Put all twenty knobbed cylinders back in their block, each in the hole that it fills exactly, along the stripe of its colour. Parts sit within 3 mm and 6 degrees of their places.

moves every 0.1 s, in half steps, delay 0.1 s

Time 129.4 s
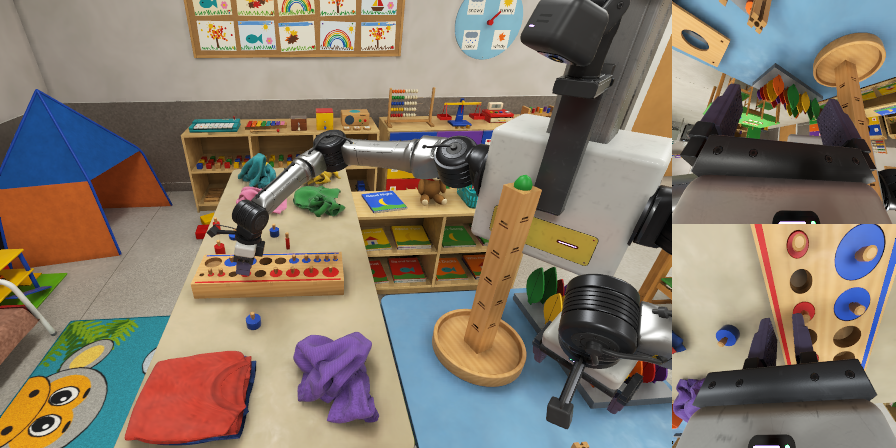C531 R434664461479598499497500600027e497594518 L591617340532591524441500581094e650580295

R535506400501500484500
R532514409501500484500
R527520423499500485500e477520440
R520524444499500485500e484518451
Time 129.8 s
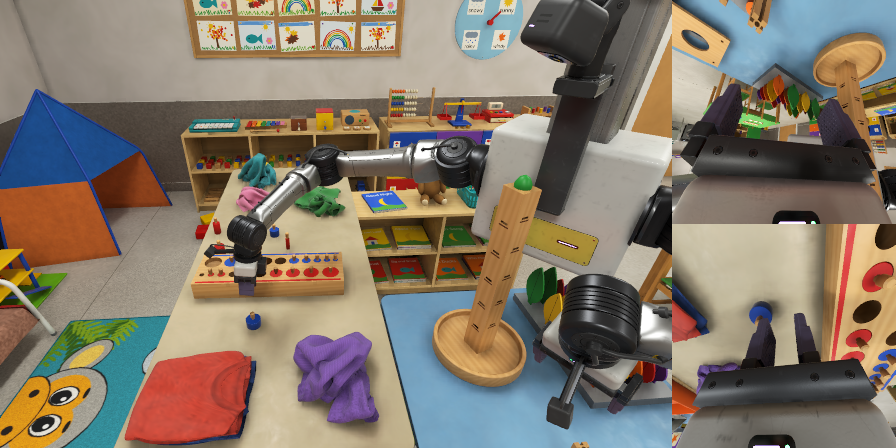C531 R441665441490600500497499600027e492600505 L591617340532591524441500581094e650580295

R514524463501500485500
R508524482501500490500
R502516492
R500510500
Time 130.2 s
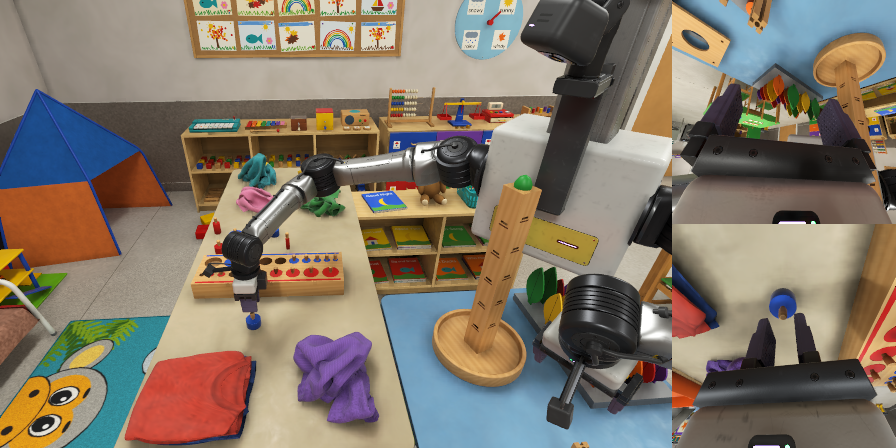C531 R444670432500600500497500600027e490604497 L591617340532591524441500581094e650580295

R499504502
hold
hold
hold
hold
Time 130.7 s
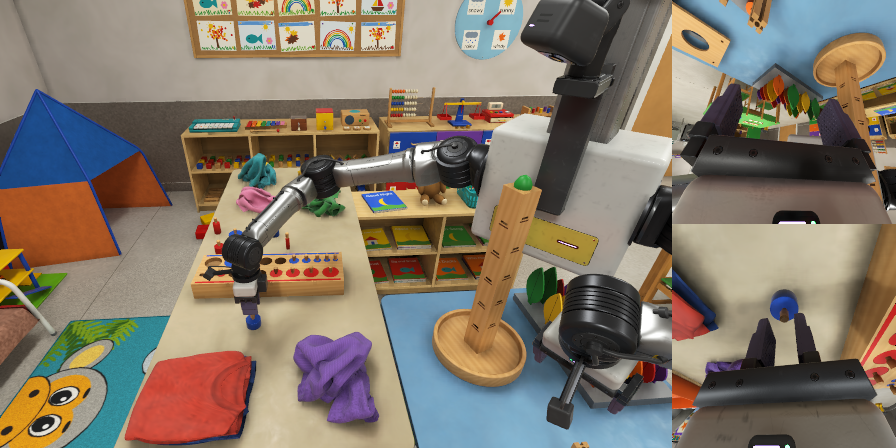C531 R444671432500600500497500600027e490604497 L591617340532591524441500581094e650580295

R500506500
R500512500
R500520500
R498522499500500500492
R500524500
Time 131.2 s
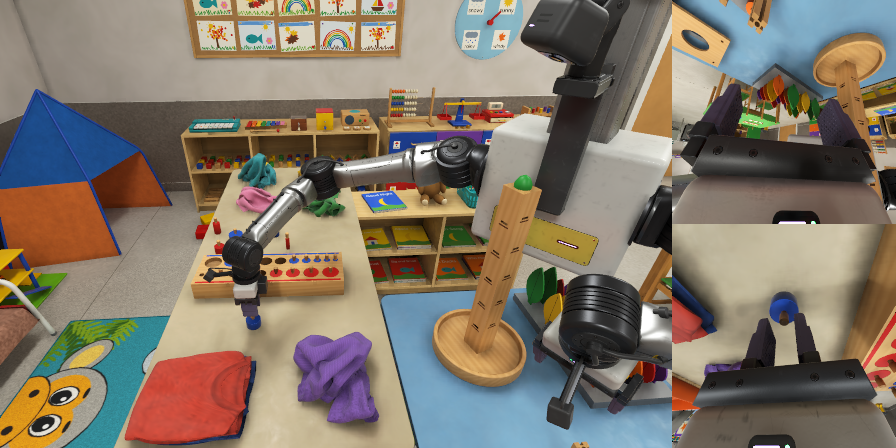C531 R444673432500600500497500600027e490605496 L591617340532591524441500581094e650580295

R500522500
R500520500
R500516500
R500510500
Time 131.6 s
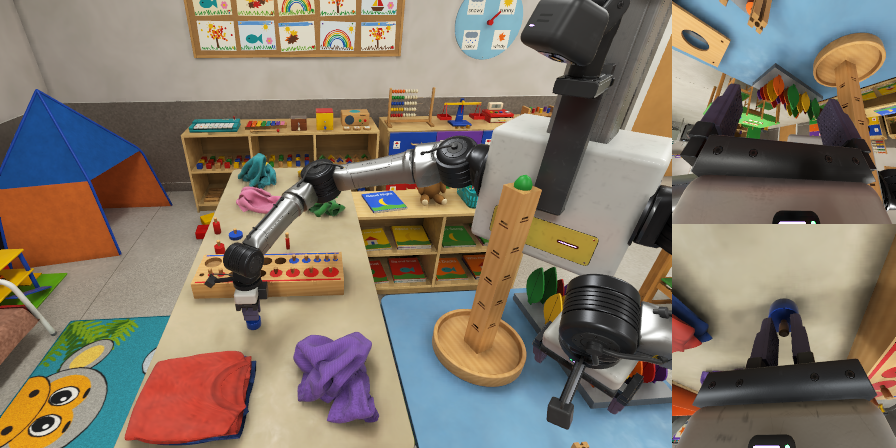C531 R444678432500600500497500600019e490607495 L591617340532591524441500581094e650580295

hold
hold
R500498500500500500481
hold
hold
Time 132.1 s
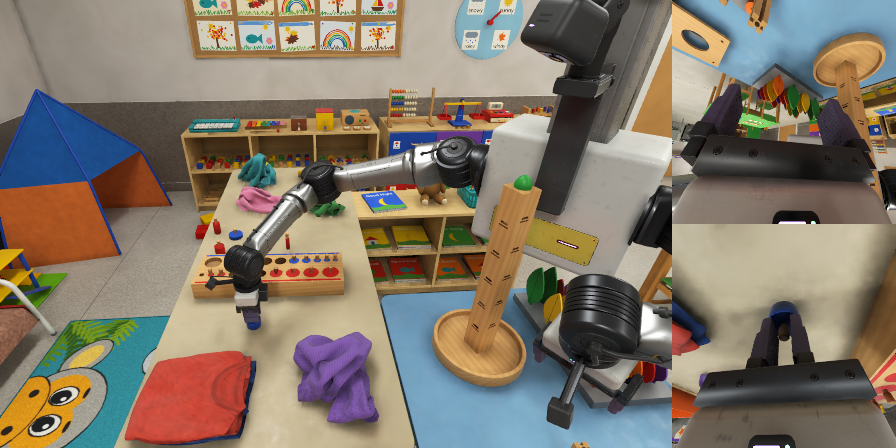C531 R444679432500600500497500600019e490608495 L591617340532591524441500581094e650580295

hold
hold
hold
hold
R500488500
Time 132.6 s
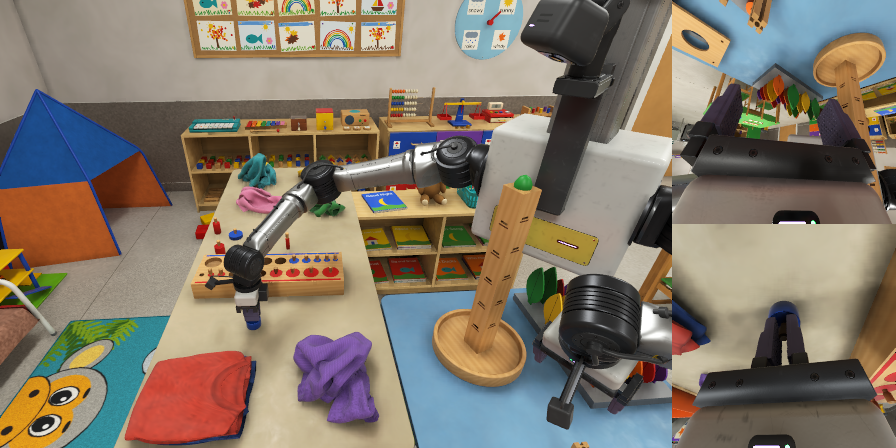C531 R444679432500600500497500600011e490608495 L591617340532591524441500581094e650580295

R499472504
R499456515
R499446529
R500444551
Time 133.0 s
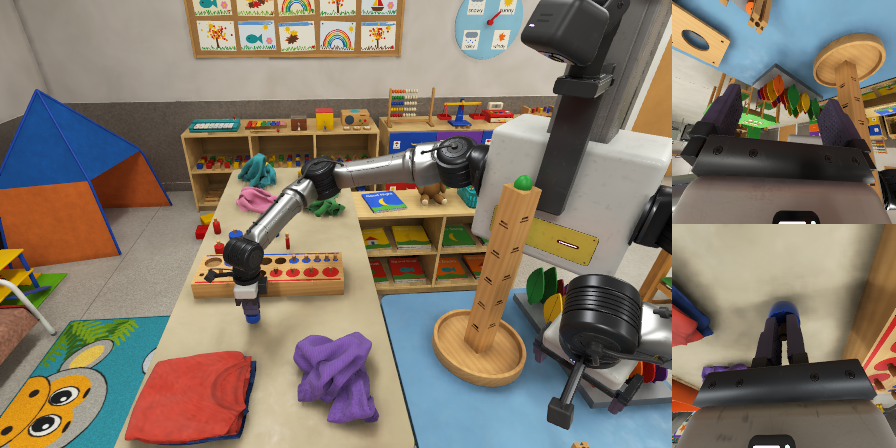C531 R444673434500600500497500600011e490606497 L591617340532591524441500581094e650580295

R500446571
R503458589
R502468597
R503480602
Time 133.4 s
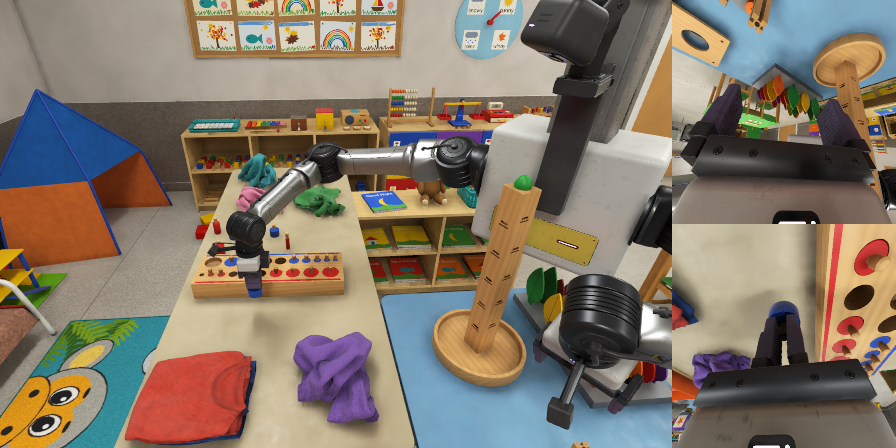C531 R444662449500600500497500600011e493598509 L591617340532591524441500581094e650580295

R502490604
R501496601
R501500599
R501502589
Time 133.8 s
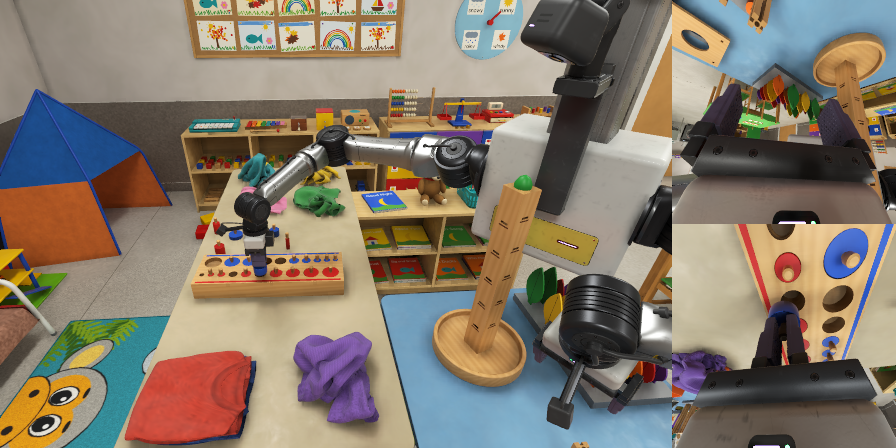C531 R444660470500600500497500600011e500590522 L591617340532591524441500581094e650580295

R501504576
R500506557
R501506542
R501508523
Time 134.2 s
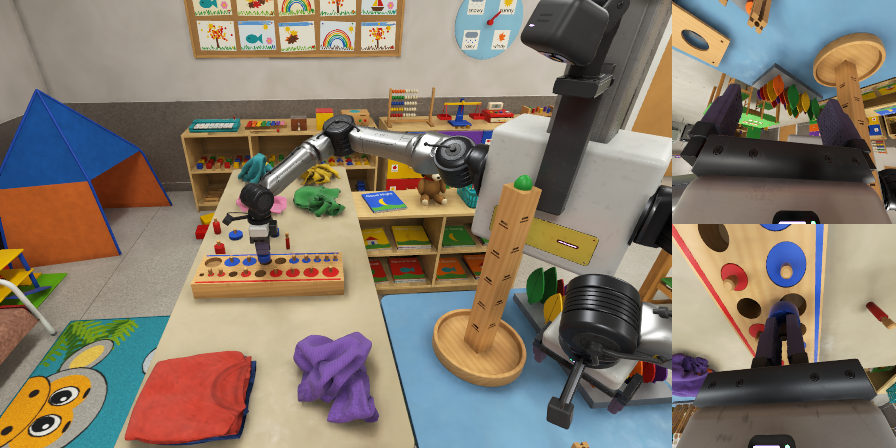C531 R445661484500600500497500600011e505584529 L591617340532591524441500581094e650580295

R499510508
R500508500
R501504498
hold
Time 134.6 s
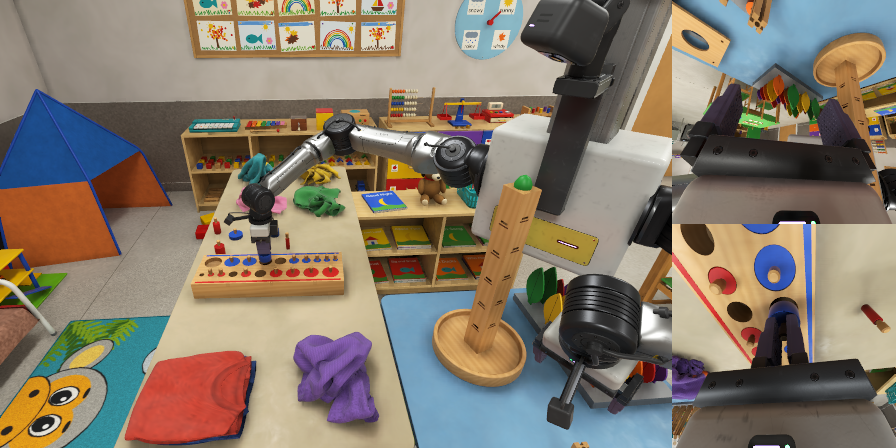C531 R445663486500600500497500600011e505584530 L591617340532591524441500581094e650580295

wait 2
R500504500
R500508500
R500512500
R500516500
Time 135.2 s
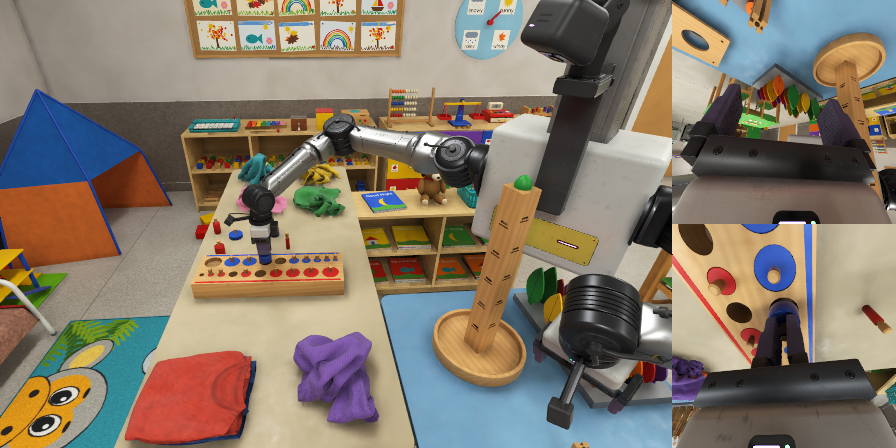C531 R445664486500600500497500600011e505584530 L591617340532591524441500581094e650580295

R500522500
R500526500
R500524500
R500520500500500500510
